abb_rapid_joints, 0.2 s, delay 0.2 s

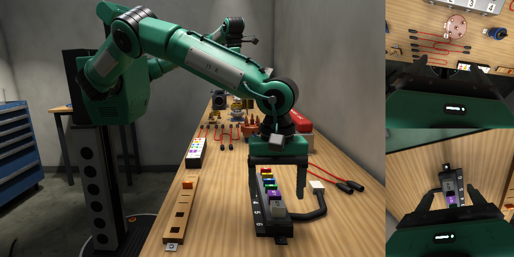R joints -61 139 7 54 152 -63 -110, 666 -633 90, 0 0 -100, -100 -1 0, 86. L joints 109 18 -89 86 -72 98 -111, 589 19 297, 0 0 -100, 0 -100 0, 110. Torso joints 622. Base. Camera 581 -1149 377, -16 95 -26, 99 15 -7
T_ROB_R: MoveAbsJ [-60.6,139.3,7.2,54.4,151.6,-62.7,-110.3], vmax, fine, tool0;
T_ROB_R: g_MoveTo 85.9;
T_ROB_L: MoveAbsJ [109.3,18.1,-89.2,85.8,-72.3,98.0,-110.9], vmax, fine, tool0;
T_ROB_L: g_MoveTo 110.0;
Set_torso [622.4];
Set_base [0.0,0.0,0.0];

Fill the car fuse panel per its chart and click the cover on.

T_ROB_R: MoveAbsJ [-48.1,133.8,12.8,76.6,133.3,-60.0,-91.6], vmax, fine, tool0;
T_ROB_L: MoveAbsJ [109.2,18.0,-89.2,85.7,-72.3,97.9,-111.0], vmax, fine, tool0;
Set_base [-0.3,0.1,0.0];
